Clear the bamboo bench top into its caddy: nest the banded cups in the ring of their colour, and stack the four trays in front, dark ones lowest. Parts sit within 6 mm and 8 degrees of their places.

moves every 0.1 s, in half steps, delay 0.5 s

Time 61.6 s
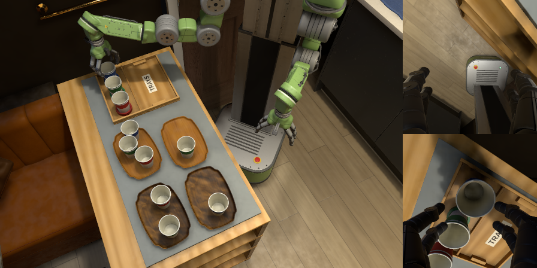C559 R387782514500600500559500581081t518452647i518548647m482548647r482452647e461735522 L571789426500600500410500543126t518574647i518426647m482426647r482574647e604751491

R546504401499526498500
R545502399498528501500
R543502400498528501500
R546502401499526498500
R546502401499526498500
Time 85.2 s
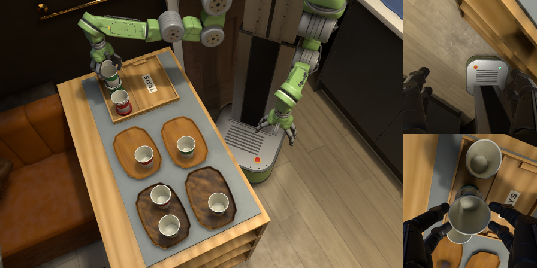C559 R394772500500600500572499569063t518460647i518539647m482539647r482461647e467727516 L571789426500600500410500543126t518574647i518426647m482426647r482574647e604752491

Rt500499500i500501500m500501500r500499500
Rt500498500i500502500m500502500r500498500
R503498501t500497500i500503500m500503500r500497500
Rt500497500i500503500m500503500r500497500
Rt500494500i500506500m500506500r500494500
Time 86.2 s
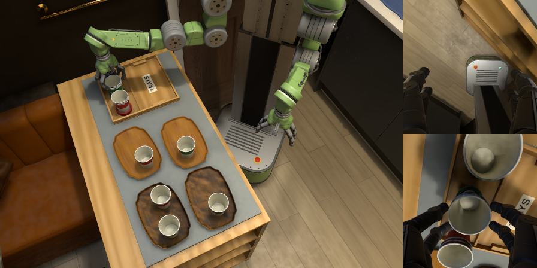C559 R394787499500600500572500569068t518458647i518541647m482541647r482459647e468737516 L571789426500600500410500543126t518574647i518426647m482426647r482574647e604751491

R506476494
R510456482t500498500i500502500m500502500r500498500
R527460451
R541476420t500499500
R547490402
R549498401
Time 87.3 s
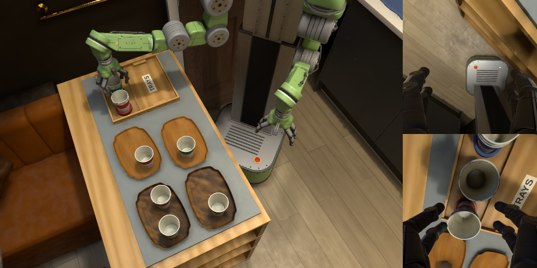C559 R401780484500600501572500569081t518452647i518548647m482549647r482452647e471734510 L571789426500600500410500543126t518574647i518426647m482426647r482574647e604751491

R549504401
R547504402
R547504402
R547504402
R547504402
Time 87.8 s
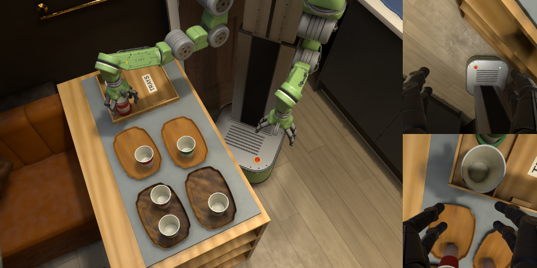C559 R414781456500600501572499569081t518452647i518548647m482549647r482452647e475736500 L571789426500600500410500543126t518574647i518426647m482426647r482574647e604751491

R547504402e507486445
R544504409
R537502425
R527500447
R514500476
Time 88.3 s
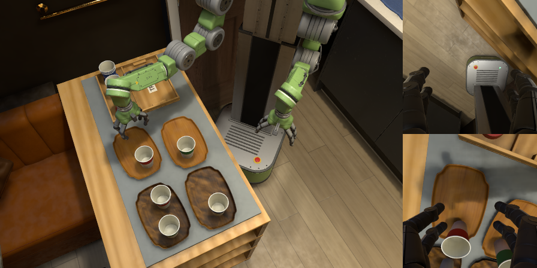C559 R427783429500600501572499569081t518452647i518548647m482549647r482452647e476736485 L572789426500600500410500543126t518574647i518426647m482426647r482574647e604751491

R504498495
R499498503
hold
hold
hold
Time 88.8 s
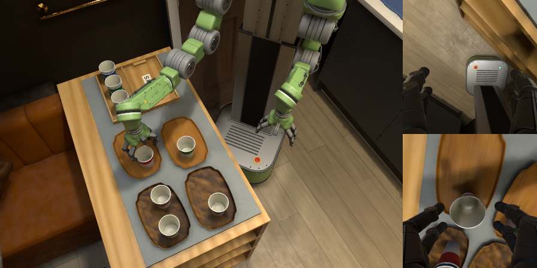C559 R437784407500600501572499569081t518452647i518548647m482549647r482452647e477732471 L572789425500600500410500543126t518574647i518426647m482426647r482574647e604751491

hold
R499500503
hold
R499498503
hold
hold
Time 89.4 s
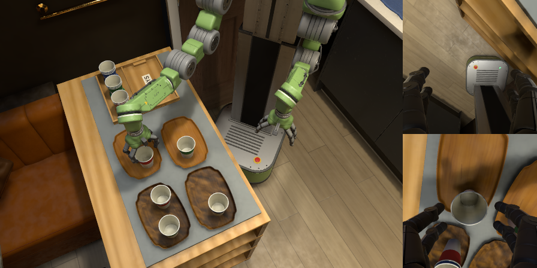C559 R438784406500600500572500569081t518452647i518548647m482549647r482452647e477733471 L572789426500600500410500543126t518574647i518426647m482426647r482574647e604751491

R501514502498502501500
R503528501t500503500i500497500m500498500r500502500
R503530501i500496500m500497500r500504500
R501524502
R501514502t500499500i500499500m500499500r500501500
Rt500501500i500497500m500497500r500503500
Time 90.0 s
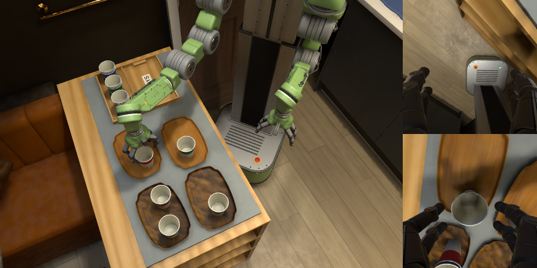C559 R437784406500600500572500569081t518452647i518548647m482549647r482452647e477733471 L572789426500600500410500543126t518574647i518426647m482426647r482574647e604751491

Rt500499500i500501500m500499500r500500499
Rt500502500i500496500m500497500r500504500
Rt500502500i500496500m500497500r500504500
Rt500504500i500495500m500495500r500505500
Rt500505500i500495500m500495500r500505500
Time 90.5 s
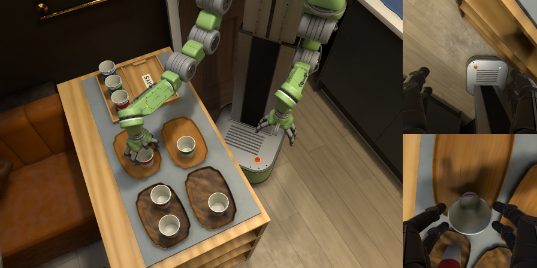C559 R437791406500600500573500569075t518454647i518545647m482546647r482455647e478737471 L572789426500600500410500543126t518574647i518426647m482426647r482574647e604751491

Rt500505500i500495500m500495500r500505500
Rt500505500i500500499m500495500r500501500
Rt500501500i500497500m500497500r500503500
Rt500502500i500496500r500504500
Ri500495500
Ri500496500
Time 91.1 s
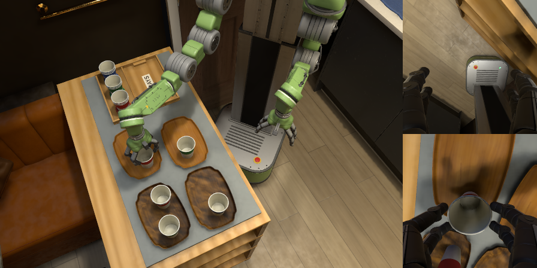C559 R437791406500600500573500569066t518458647i518540647m482541647r482460647e478737471 L572789426500600500410500543126t518574647i518426647m482426647r482574647e604751491

hold
Rm500497500
hold
R502494503m500497499
R502478503
R497460507
R483442526
R469434549
R455444569
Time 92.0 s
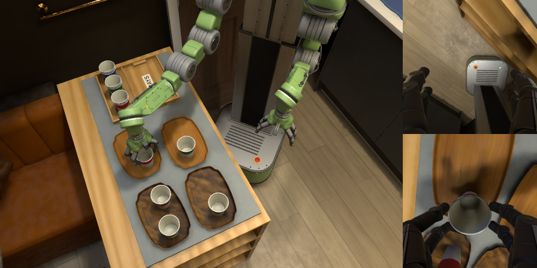C559 R437791406500600500573500569063t519460647i518539647m482539647r482461647e478737471 L572789426500600500410500543126t518574647i518426647m482426647r482574647e604751491

R446458581
R443468587
R444470589
R446472590
R449472591
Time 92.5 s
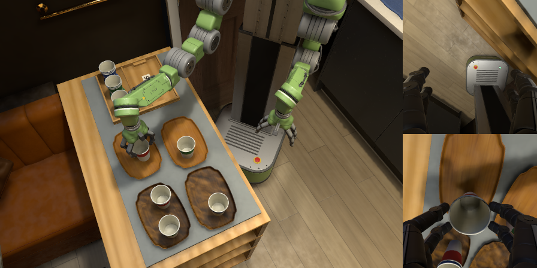C559 R434779411499600499573501568063t519460647i518538647m482539646r482461647e476732474 L572789425500600500410500543126t518574647i518426647m482426647r482574647e604751491

R452472591
R456472594
R460470598
R468470598m500499500
R479472601
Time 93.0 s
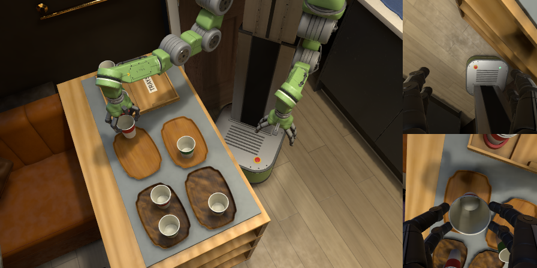C559 R418770434500600499573501569062t519460647i518538647m482539646r482462647e472728487 L572789426500600500410500543126t518574647i518426647m482426647r482574647e604751491

R486478599
R494494576
R499510549
R503512524
hold
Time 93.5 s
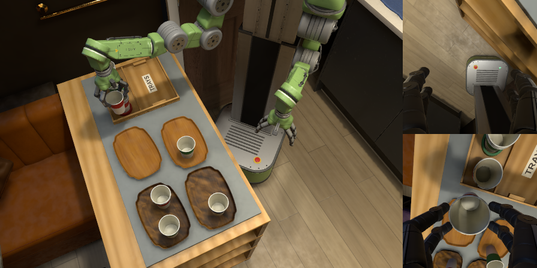C559 R406763459500600499573501569062t519460647i518538647m482538646r482462647e469723499 L571789426500600500410500543126t518574647i518426647m482426647r482574647e604751491

Rm500498500
hold
hold
hold
hold
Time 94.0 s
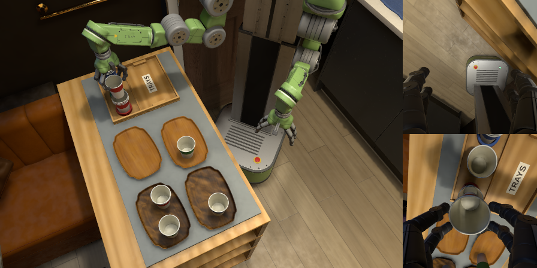C559 R404762477500600499573501569062t519460647i518538647m482539646r482462647e471723508 L571789426500600500410500543126t518574647i518426647m482426647r482574647e604751491

R503498501
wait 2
R503518501
R503540501
R503562501
R503576501
R503570501
R501552502
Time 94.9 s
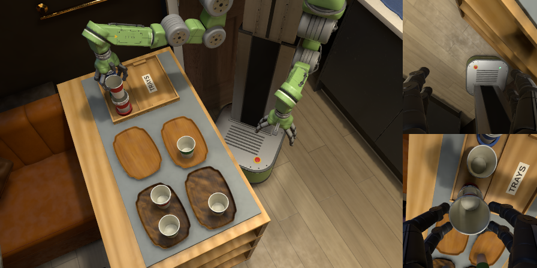C559 R404762477500600500573500569062t519460647i518538647m482538646r482462647e471723507 L571789426500600500410500543126t518574647i518426647m482426647r482574647e604751491

R501536502
R503526501i500499499m500499500r500502499
Rt500501500i500499500r500501500
R503502501t500499500i500501500m500501500r500499500
Rt500498500i500502500m500502500r500498500
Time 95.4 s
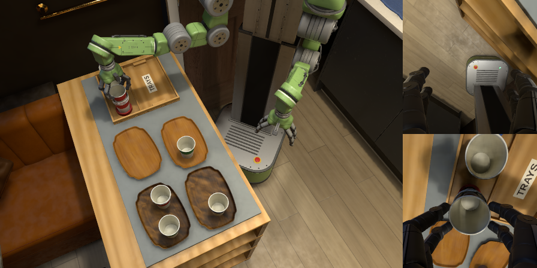C559 R404779477500600500573500569062t519460647i518538647m482538646r482462647e472735508 L571789426500600500410500543126t518574647i518426647m482426647r482574647e604751491

Rt500497500i500502500m500503500r500498500
Rt500497500i500503500m500503500r500497500
Rt500494500i500507500m500506500r500494500
Ri500507500m500506500r500493500
hold
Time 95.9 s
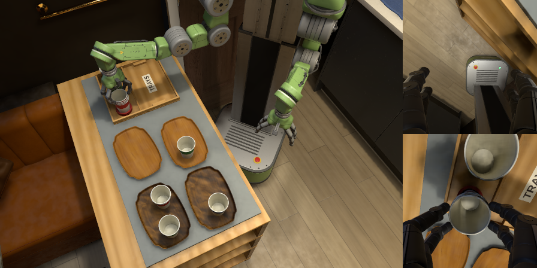C559 R404785477500600500573500569062t519460647i518538647m482539646r482461647e473739508 L571789426500600500410500543126t518574647i518426647m482426647r482574647e604751491

hold
Rr500499500
hold
hold
R506478499
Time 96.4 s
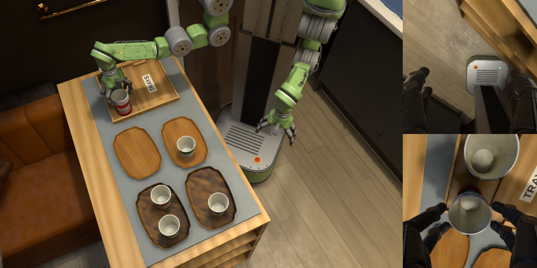C559 R404785477500600500573500569075t519454647i518545647m482544646r482456647e473739508 L571789426500600500410500543126t518574647i518426647m482426647r482574647e604751491

R515460491t500499500i500502500m500502500r500498500
R541462471
R567478449e535504489
R582490438
R585498436
R583502437
R582506438
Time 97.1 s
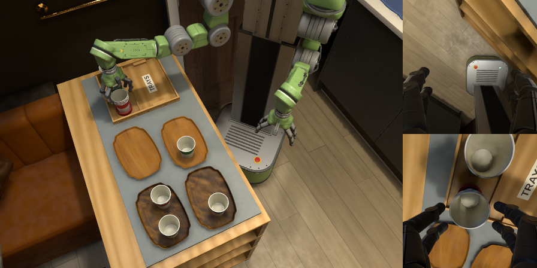C559 R405781476500600500573501568079t519453647i518547647m482547646r482453647e474736508 L571789426500600500410500543126t518574647i518426647m482426647r482574647e604751491

R582508438
R583508437
R583508437
R581508436499498498500
R581506436
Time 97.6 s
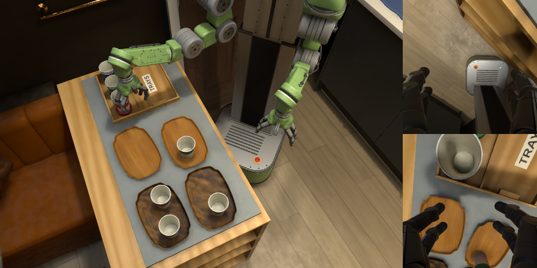C559 R426778460499600500573501568081t519452647i518548647m482548646r482452647e485739505 L572789426500600500410500543126t518574647i518426647m482426647r482574647e604752491

R582506438
R580506439
R582508438
R582508438e518500468
R576506441e518490468
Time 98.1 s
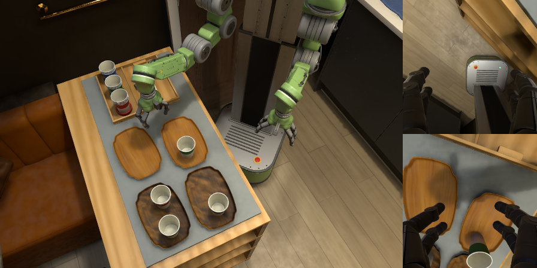C559 R448781442499600500573501569081t519452647i518548647m482548646r482452647e492742501 L572789426500600500410500543126t518574647i518426647m482426647r482574647e604752491

R561504454
R543502467
R521500485
hold
R499500503
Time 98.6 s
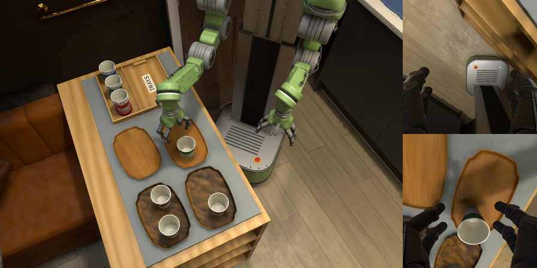C559 R470783424499600500572500569081t519452647i518549647m482548646r482451647e498744493 L572789426500600500410500543126t518574647i518426647m482426647r482574647e604751491

hold
R499500503
R499514503
R497528502t500502500i500497500m500497500r500503500
R497530502t500503500i500496500m500496500r500504500
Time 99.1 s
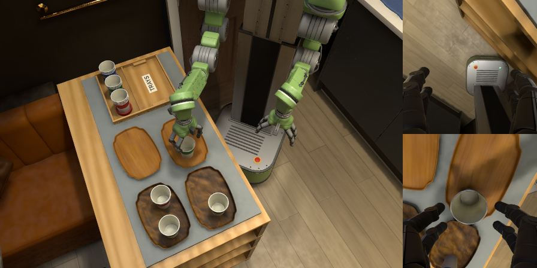C559 R480784417500600500572500569081t519452647i518549647m482548646r482451647e500743488 L572789425500600500410500543126t518574647i518426647m482426647r482574647e604751491

R498524504m500496500
R499514503t500500499i500499500m500498500r500501500
Rt500501500i500497500m500496500r500503500
R501498502t500500499i500501500m500501500r500499500
Rt500502500i500497500m500497500r500503500
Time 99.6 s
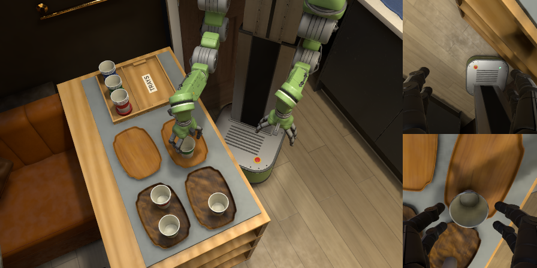C559 R480787417500600500572500569080t519452647i518548647m482548646r482452647e500745488 L572789426500600500410500543126t518574647i518426647m482426647r482574647e604751491

Rt500505500i500495500m500495500r500505500
Rt500505500
Rt500505500i500495500m500495500r500505500
Rt500501500i500495500m500499500r500505500
Ri500499500m500499500r500501500
Rt500502500i500497500m500496500r500503500
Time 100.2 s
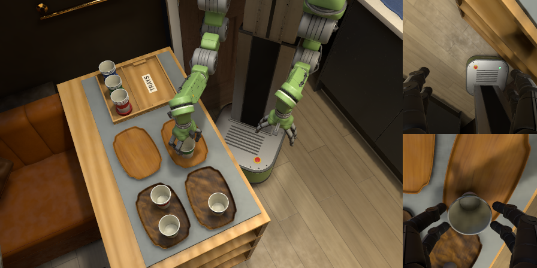C559 R480791417500600500572500569074t519455646i518545647m482544646r482455647e500748489 L572789426500600500410500543126t518574647i518426647m482426647r482574647e604751491

Rt500503500
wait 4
R498500501
hold
hold
R499500503502500499500
hold
Rt500501500
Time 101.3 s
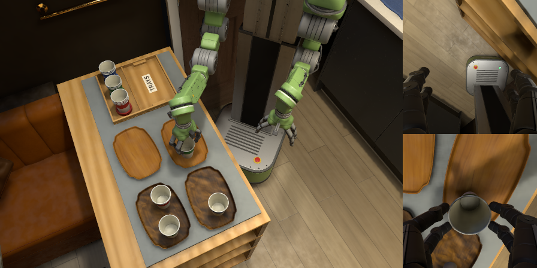C559 R480791417500600500572500569063t519460647i518539647m482539647r482460647e500748489 L572789426500600500410500543126t518574647i518426647m482426647r482574647e604751491

R501490502
R501470502
R495446503
R485424506
R464418510
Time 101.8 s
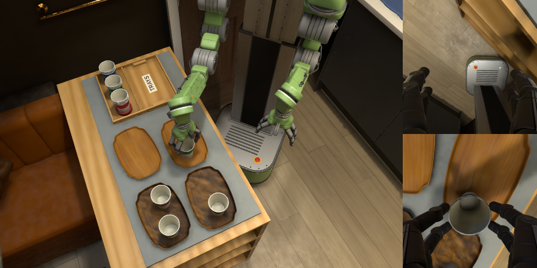C559 R479791417500600500572500569063t519460647i518539647m482539647r482461647e500747488 L572789426500600500410500543126t518574647i518426647m482426647r482574647e604751491

R439426515
R419446520
R407468523
R402482528
R402486535
